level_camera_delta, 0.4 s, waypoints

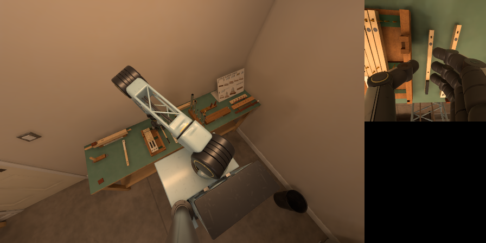R -232 1123 593, 6 100 3, 87 -7 48, 24, tips 0 -25 176, 30 23 178, 0 22 179, -30 23 178. Base. Camera 1228, 0 86 51, 100 0 0

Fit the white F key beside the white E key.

R573536531499500501499t500500500i500500500m500500500r500500500 B500500500
